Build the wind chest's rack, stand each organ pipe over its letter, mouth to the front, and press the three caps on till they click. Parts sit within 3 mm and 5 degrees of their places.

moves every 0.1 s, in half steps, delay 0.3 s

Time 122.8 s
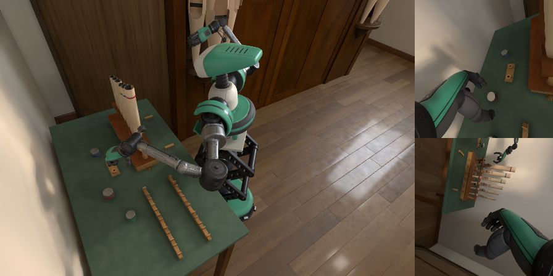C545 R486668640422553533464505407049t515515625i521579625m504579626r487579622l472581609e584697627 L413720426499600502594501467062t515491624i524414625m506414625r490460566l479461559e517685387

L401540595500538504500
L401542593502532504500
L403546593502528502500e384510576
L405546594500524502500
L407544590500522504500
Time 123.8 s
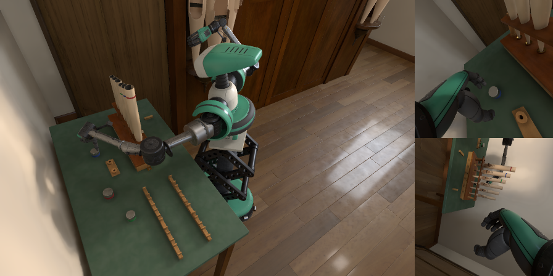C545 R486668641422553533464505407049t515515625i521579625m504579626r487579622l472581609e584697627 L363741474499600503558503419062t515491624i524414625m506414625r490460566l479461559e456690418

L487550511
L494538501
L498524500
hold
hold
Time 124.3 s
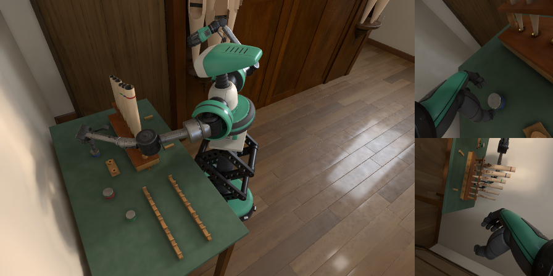C545 R486668641422553533464505407049t515515625i521579625m504579626r487579622l472581609e584697627 L356754482499600503553504415062t515491624i524414625m506414625r490460566l479461559e447697436

hold
hold
L500520500
L500540500
L502548500
L502542500
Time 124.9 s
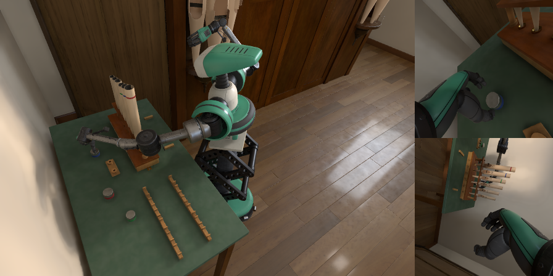C545 R486668641422553533464505407049t515515625i521579625m504579626r487579622l472581609e584697627 L356756482498600503554504416062t515491624i524414625m506414625r490460566l479461559e447698437

L502532500
L502522500
L500510498502500500500
hold
L500500500
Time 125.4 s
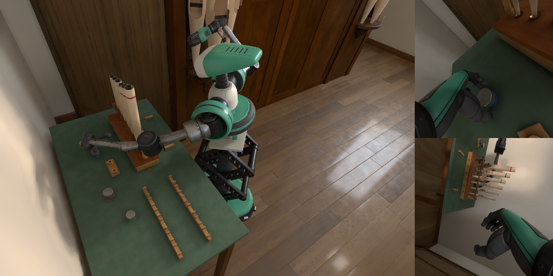C545 R486668641422553533464505407049t515515625i521579625m504579626r487579622l472581609e584697627 L356767482498600503554504416062t515491624i524414625m506414625r490460566l479461559e447703441

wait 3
Lt500494500i500506500m500506500
Lt500489500i500512500m500511500
Lt500488500i500512500m500512500
Lt500496500i500502500m500502500
Lt501485497i499507499m500507498r500500498l500499498
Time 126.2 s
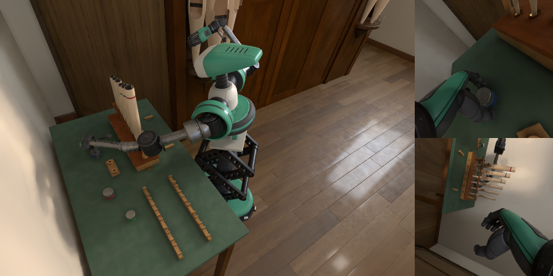C545 R486668641422553533464505407049t515515625i521579625m504579626r487579622l472581609e584697627 L356768482498600504554505416060t515490624i524416625m506415625r490460566l479461559e447704441

Lt502471492i498514497m500513496r500500497
Lt503463486i498520495m499519493r500500497l501500497
Lt503465488m499518494r500500497l501499498
Lt503466488i498519495m499518494r500500497l501499498
Lt503470490i498517496m500517495r500500497l500500498
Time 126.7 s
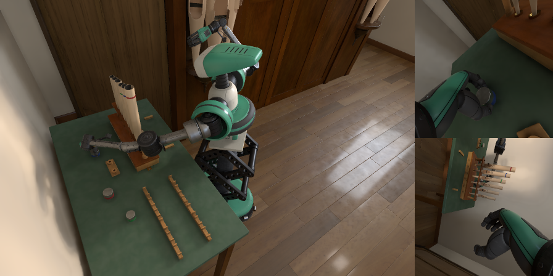C545 R486668641422553533464505407049t515515625i521579625m504579626r487579622l472581609e584697627 L356768482498600504554505416038t515478624i524426625m506425625r490460565l479460558e447704441

Lt502474492i499514497m500514496r500500497l500500498
Lt502478494i499512498m500511497l500500498
Lt501482496i499510499m500509498r500499497l500499498
Lt501485497i499508499m500508498l500499498
Lt501487497m500507498r500499498l500499498
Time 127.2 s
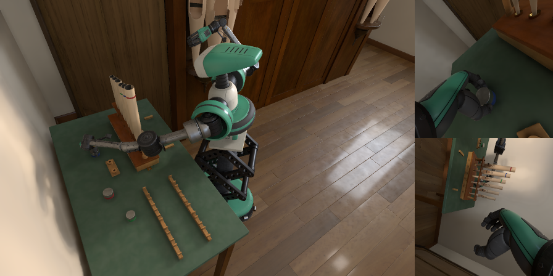C545 R486668641422553533464505407049t515515625i521579625m504579626r487579622l472581609e584697627 L356768482498600504554505416037t515478624i524427625m506426625r490460560l479460554e447704441

Lt501489498i499506499m500506499r500499498
L500500502
Lt501486497i499508498m500508498r500499499
Lt501484497r499498499
hold
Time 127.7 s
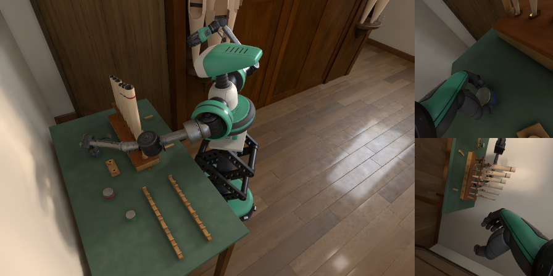C545 R486668641422553533464505407049t515515625i521579625m504579626r487579622l472581609e584697627 L356768482498600504554505416038t515479624i524427626m506426625r490459557l478459551e447704441

L500494500t502478495i499510498m500510497e498490496
L502474500t503466489i498516496m499516495r500500501
L502448498t504462486i498519495m499518493
L504422496500498500500t504461485i498520495m499520493
L506404497500496500500r500500499
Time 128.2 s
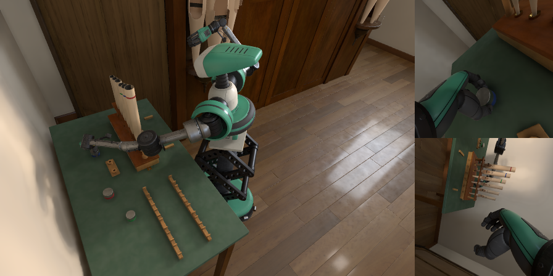C545 R486668641422553533464505407049t515515625i521579625m504579626r487579622l472581609e584697627 L356767482498600504553504416038t515479624i524427625m506426625r490457556l478458551e447703441

L515386493500494500500
L521372490500490498500i498521494e517440447
L525364486500488498500e523436450
L525362486502488498500e520442462
L525360486502488498500e519446472
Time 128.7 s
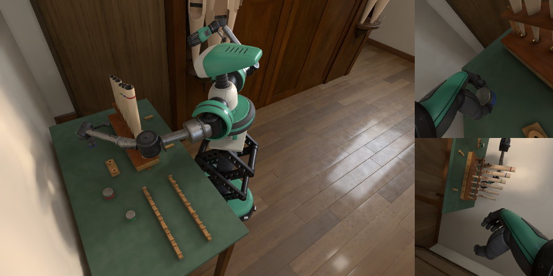C545 R486668641422553533464505407049t515515625i521579625m504579626r487579622l472581609e584697627 L358744481497600504556504418036t515478624i524427625m505426625r490457556l478458551e449694431

L524360484500488498500e514448483
L523358486500488500500e515448487
L525360486500486500500e511448495
L525358486500486498500e505448507
L523356486500488498500e506442517
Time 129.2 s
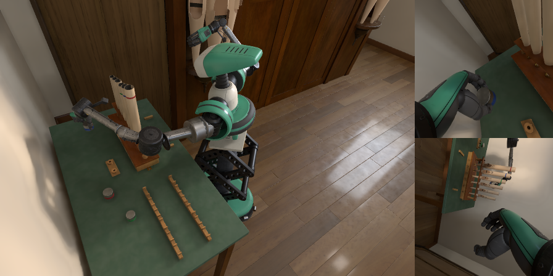C545 R486668641422553533464505407049t515515625i521579625m504579626r487579622l472581609e584697627 L364708477498600504565504425036t515478624i524427625m505426625r490457556l478458551e454679421

L525360486500488500500
L525360486498488500500
L525360486498488500500
L529360491500486500500
L546368502500480500500e516428540
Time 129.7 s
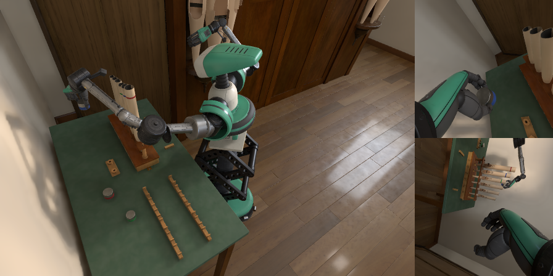C545 R486668641422553533464505407049t515515625i521579625m504579626r487579622l472581609e584697627 L371671473497600504574505433036t515478624i524427625m505426625r490457556l478458551e456665423

L567382518500476500500e528434521
L591412539498470500500
L609444554498466498500
L616474565500464498500
L612494567500466500500
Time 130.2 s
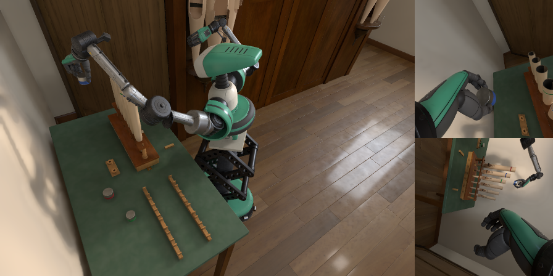C545 R486668641422553533464505407049t515515625i521579625m504579626r487579622l472581609e584697627 L383638474497600503585505447036t515478624i524427625m505426625r490457556l478458551e460648432

L597514559500472498500e522488482
L578528549500478498500
L547548531500486498500
L521564514
L504566502
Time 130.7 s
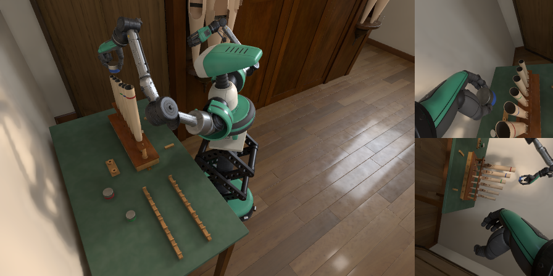C545 R486668641422553533464505407049t515515625i521579625m504579626r487579622l472581609e584697627 L411634489496600502596504474036t515478624i524427625m505426625r490457556l478458551e467643426

L500556500
L500540500
L500526500500500498500
L500512500
L500504500
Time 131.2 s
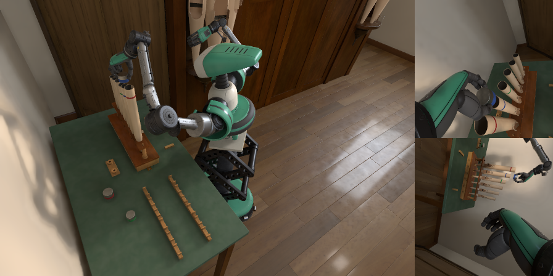C545 R486668640422553533464505407049t515515625i521579625m504579626r487579622l472581609e584697627 L415649492496600502597504478036t515478624i524427625m505426625r490457556l478458551e467648419

hold
hold
L500510498500500498500
L500522498500500496500
L500526498
L500524500e505506490
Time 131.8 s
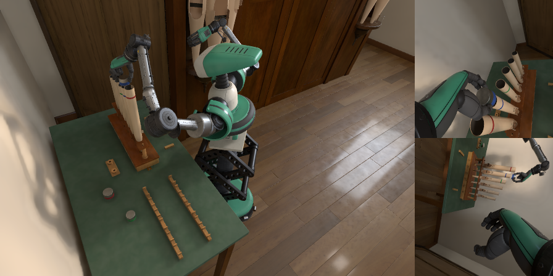C545 R486668641422553533464505407049t515515625i521579625m504579626r487579622l472581609e584697627 L415652492497600502597503478036t515478624i524427625m505426625r490457556l478458551e467650418

L500526500
L502530500
L502528500
L500524500
L500520498
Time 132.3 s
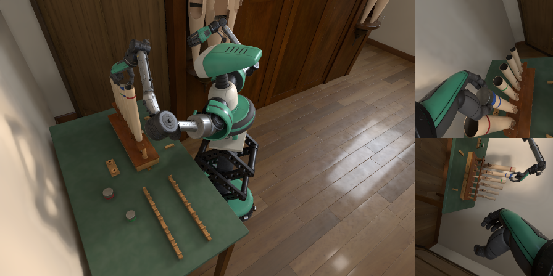C545 R486668641422553533464505407049t515515625i521579625m504579626r487579622l472581609e584697627 L415658492499600502597502478036t515478624i524427625m505426625r490457556l478458551e467652416

L500518500
hold
hold
hold
Lt502470490i498516496m501515495
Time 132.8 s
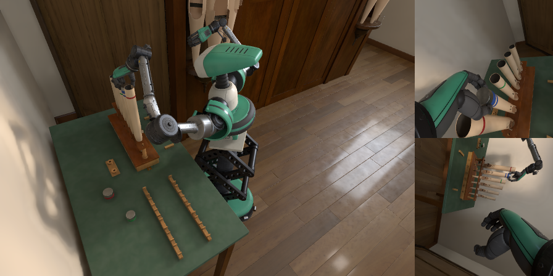C545 R486668641422553533464505407049t515515625i521579625m504579626r487579622l472581609e584697627 L416663492498600502597503478036t515478624i524427625m505426625r490457556l478458551e467655414

L498510498t501490498i499506499m500505499
L498508498t500501500i500499500m499500500
L498506500i500498500m499499500
L498504500t500501500i500498500m500498500
L500494500t500501500i500498500m500498500
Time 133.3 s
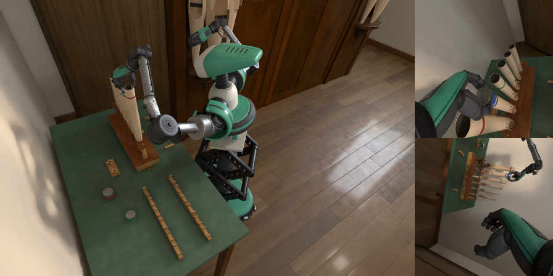C545 R486668641422553533464505407049t515515625i521579625m504579626r487579622l472581609e584697627 L416663492498600502598503478037t515479624i524428625m506426625r490457556l478458551e467655414

L502472500t500506500i500495500m500494500r500501501l500501501
L502448500t500512500i500489500m500489500r500503503l501502503
L500422500t500509500i500492500m501491500r500502506l501502505e502462526
L498404498498500502500m501496500r500501504e505452535
L501394492498502504500m501501500r500500503
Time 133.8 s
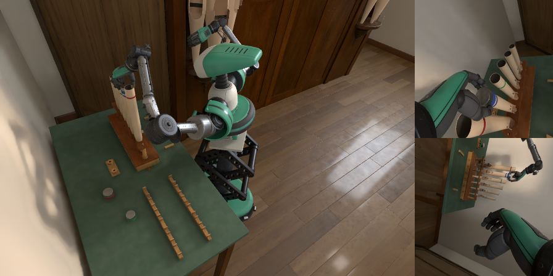C545 R486668641422553533464505407049t515515625i521579625m504579626r487579622l472581609e584697627 L415661492499600502597502478044t515482624i524424625m505423625r490458556l478459551e467654415

L502404478500504504500t500499500r500500502l500500502
L508452438500510502500t500499500r500500502
L511506399500518500500r500500502l500500502
L514540373500522500500r500500502e537566409
L514550369500522500500r500500502l500500502e547574410
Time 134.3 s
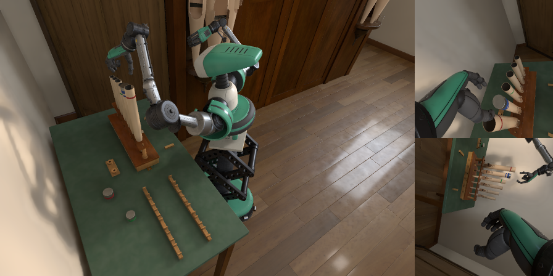C545 R486668641422553533464505407049t515515625i521579625m504579626r487579622l472581609e584697627 L415638490497600501597503476061t515491624i524416625m506415625r490460562l479461556e468644423

L516556373500524500500r500500502
L515564381500526500500l501500501
L515572387500528498500
L514582393500530498500
L511592399498532500500
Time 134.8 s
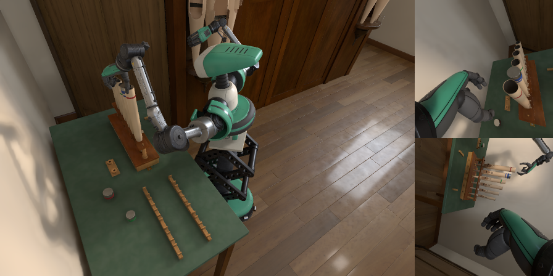C545 R486668640422553533464505407049t515515625i521579625m504579626r487579622l472581609e584697627 L419646460497600502591504459060t515490624i524416625m506416625r490460565l478461559e477660403

L511600407498534500500
L512608417500534500500
L509614425500536500500e560556483
L509616428500536500500e549550493
L509618430500538498500e541542496
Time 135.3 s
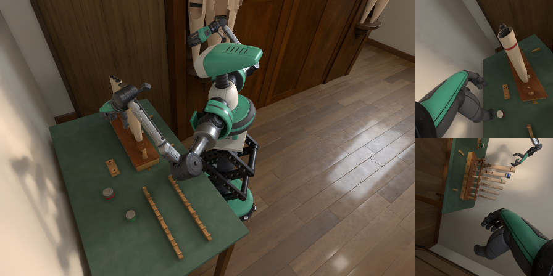C545 R486668640422553533464505407049t515515625i521579625m504579626r487579622l472581609e584697627 L422668432497600502576504435060t515490624i524416625m506416625r490460566l479461559e493681390

L509618430500538500500e536530497
L509620430498538500500e530520499
L510620431498536500500e518514500
L508618432500536500500e506508501
L508616434500536500500e498504502
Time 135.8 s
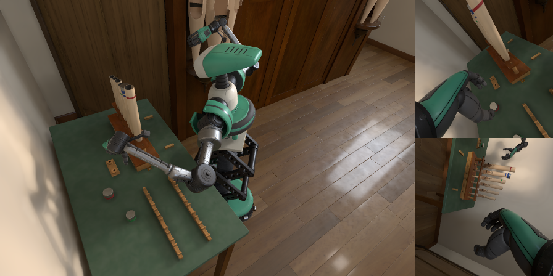C545 R486668641422553533464505407049t515515625i521579625m504579626r487579622l472581609e584697627 L424699413498600503551504414060t515490624i524416625m506416625r490460566l479461559e507693388

L508612434498536502500e484496501
L508604440498532502500e480492502
L507594450498526500500
L503580464500520500500
L502572476498514502500
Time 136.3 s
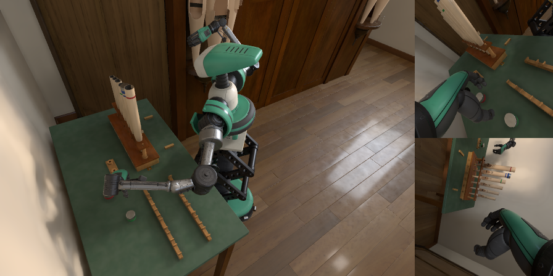C545 R486668641422553533464505407049t515515625i521579625m504579626r487579622l472581609e584697627 L427729395500600504521504402060t515490624i524416625m506416625r490460566l479461559e508694388

L501560486498508502500
L503550492
L502536496
L500524500
L500512500
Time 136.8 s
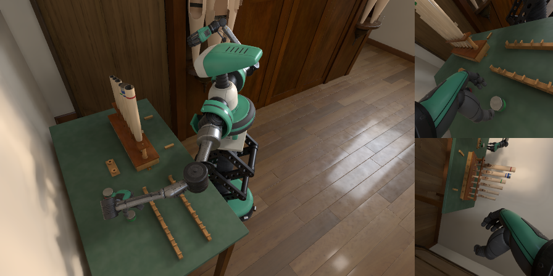C545 R486668641422553533464505407049t515515625i521579625m504579626r487579622l472581609e584697627 L427751387500600503504503400060t515490624i524416625m506416625r490460566l479461559e501692388

hold
hold
L498518500
L496540498
L496548498
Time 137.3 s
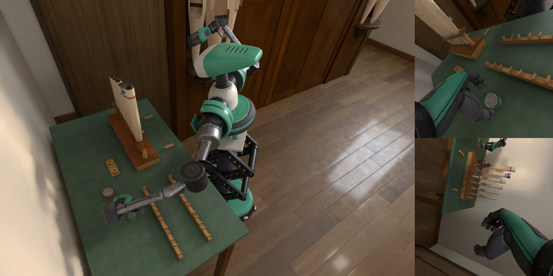C545 R486668641422553533464505407049t515515625i521579625m504579626r487579622l472581609e584697627 L428757386500600503504503400060t515490624i524416625m506416625r490460566l479461559e500691389

L498544498
L500534500
L502524500
hold
L500502498
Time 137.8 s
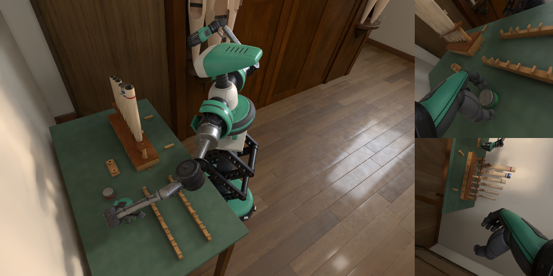C545 R486668641422553533464505407049t515515625i521579625m504579626r487579622l472581609e584697627 L427765386500600504504503400060t515490624i524416625m506416625r490460566l479461559e495690390

hold
L500500500
hold
hold
L500500502
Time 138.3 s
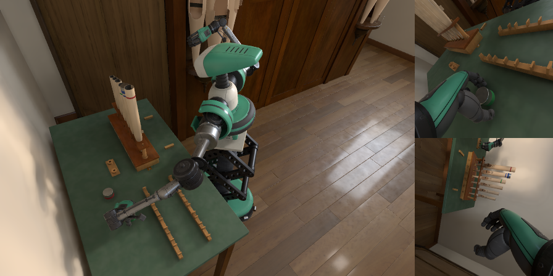C545 R486668641422553533464505407049t515515625i521579625m504579626r487579622l472581609e584697627 L427769386500600503504503400060t515490624i524416625m506416625r490460566l479461559e494690390

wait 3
Lt500494500i499506500m500505500
Lt500489500i499512500m500511500
Lt500488500i500512500m500512500
Lt500498500i500501500m500501500
Lt501485497i499506499m500506498r500500498l500500499
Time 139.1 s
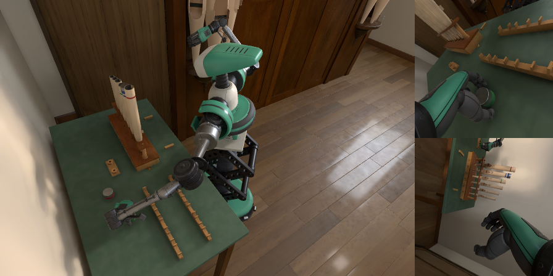C545 R486668641422553533464505407049t515515625i521579625m504579626r487579622l472581609e584697627 L427769386500600503504503400054t515488624i524419625m506418625r490460566l479461559e494690390

Lt503472492i498514497m499512496r500500497l500500497
Lt504462486i498520495m499519494r500500497
Lt503466487i498520495r500500497l501500497
Lt503466487m500518494r500500497l501499498
Lt503468489m500516495l501499498
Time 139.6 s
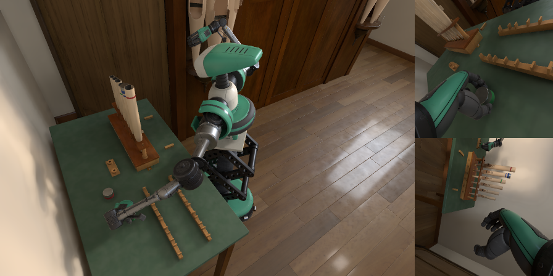C545 R486668641422553533464505407049t515515625i521579625m504579626r487579622l472581609e584697627 L427769386500600503504503400034t515476624i523427625m506427624r490460564l479461558e494690390

Lt502472491i499516496m500514496r500500497l500500498
Lt501476493i499513497m500512497l500500498
Lt501481495i499511498m501509498r500499497l500500498
Lt500485496i499509498m501507498l500499498
Lt500488497i499507499m501506498r500499498
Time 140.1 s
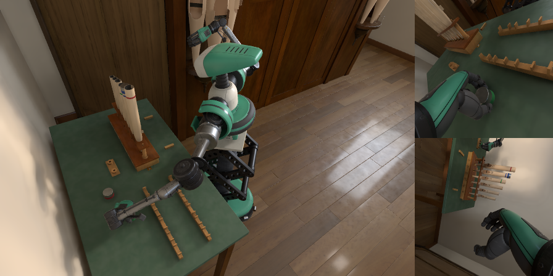C545 R486668641422553533464505407049t515515625i521579625m504579626r487579622l472581609e584697627 L427769386500600503504503400034t515476624i524428625m505428625r490460560l479460554e494690390

L500498498t500489498i499506499m500505499r500499499l500499499
Lt501487498i499507499m500506499l500499499
Lt501483496i499509498m500508498r499499499
Lt502482495r499499499
Lt502483496
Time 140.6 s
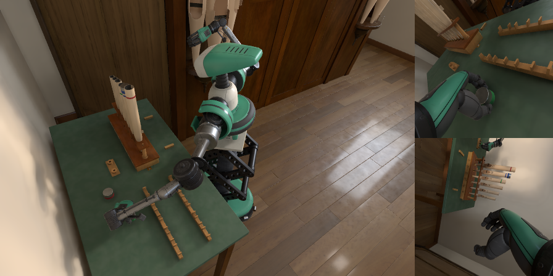C545 R486668641422553533464505407049t515515625i521579625m504579626r487579622l472581609e584697627 L427769386500600503504503400035t515478624i524428625m506427625r490459557l478459552e494690390

L500496500t502480495i498511498m499510497r500499500
L500474502t503468489i498517496m499516494
L500448504t504464486i497519495m499518493
L499424508500498500500t504462485i498521494m500519493e535500489
L496408518500494500500e539500492
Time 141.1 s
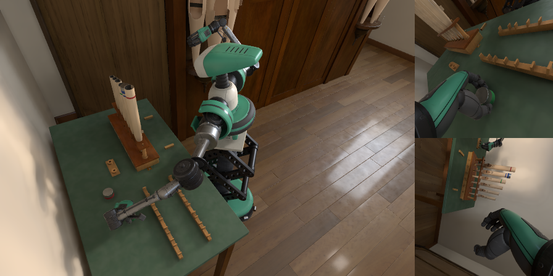C545 R486668641422553533464505407049t515515625i521579625m504579626r487579622l472581609e584697627 L427768386500600503504503400034t515477624i524428625m506428625r490458556l478458551e494690390

L495392534500490500500e541504492
L489380549500486500500m499519493
L489372557500482498500
L488372559502480498500
L488370559502480500500
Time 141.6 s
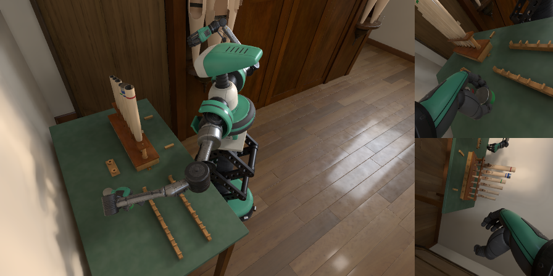C545 R486668641422553533464505407049t515515625i521579625m504579626r487579622l472581609e584697627 L426745391499600503509503400033t515476624i525429625m507428625r490457556l478458551e503691388

L488370559502482500500
L488370559500482498500
L488370559500482498500
L488370561500480500500
L488370561502480500500t505462485r500499499
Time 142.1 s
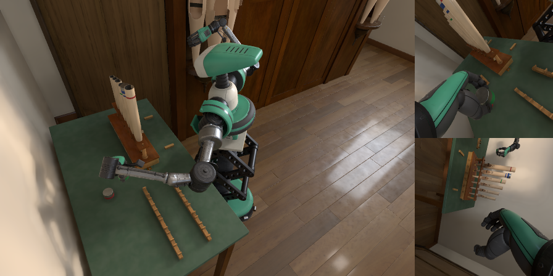C545 R486668641422553533464505407049t515515625i521579625m504579626r487579622l472581609e584697627 L423711406498600503526503403033t515476624i525429625m506428625r490457556l478458551e506690387

L490370559502482500500
L489370557500482500500
L488370559500482500500
L488370561500480500500e438432536
L488372563500480500500e448420541
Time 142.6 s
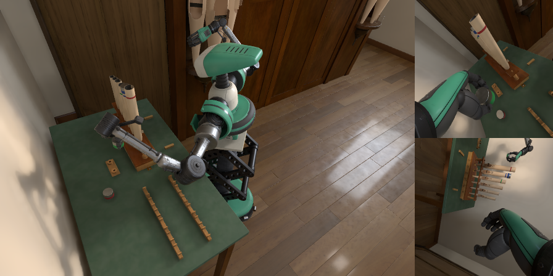C545 R486668641422553533464505407049t515515625i521579625m504579626r487579622l472581609e584697627 L421677422498600503542503409033t515476624i525429625m506428625r490457556l478458551e495682390

L488374569500478500500
L486388585500474500500
L483404599500468500500
L479428617500462502500t506462484i496521493
L476450628500458502500
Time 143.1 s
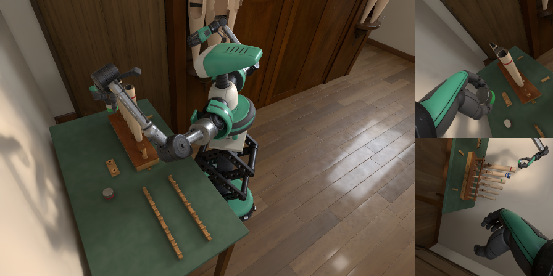C545 R486668641422553533464505407049t515515625i521579625m504579626r487579622l472581609e584697627 L417644439498600503558503419033t515476624i525429625m506428625r490457556l478458551e479664400

L475476636500456502500e478450558
L475496640500456500500e480454560
L475510640500456500500e478458566
L475516636500456502500e477462574
L477524620502462502500e479470572
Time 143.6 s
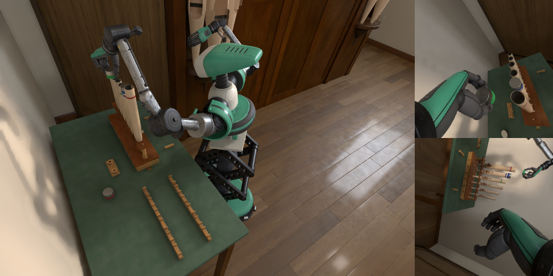C545 R486668641422553533464505407049t515515625i521579625m504579626r487579622l472581609e584697627 L412630471497600501583503445033t517477624i524429625m506429625r490457556l478458551e471648416

L481532599502468502500e482482561
L488548561502480500500e486500525
L495564528500490500500t502462484e489516493
L500572504e491528471
L500574498e493532467
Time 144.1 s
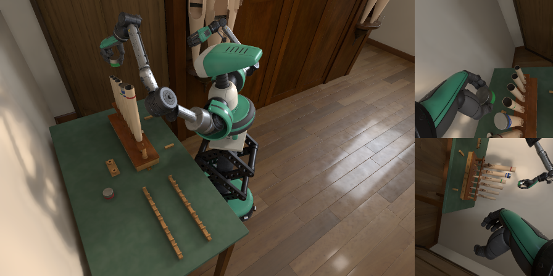C545 R486668641422553533464505407049t515515625i521579625m504579626r487579622l472581609e584697627 L406636503497600500597503475033t517477624i524429625m506429625r490457556l478458551e465639434

L500566500e491534471
L500556502
L502538500
L502526498
L502512500
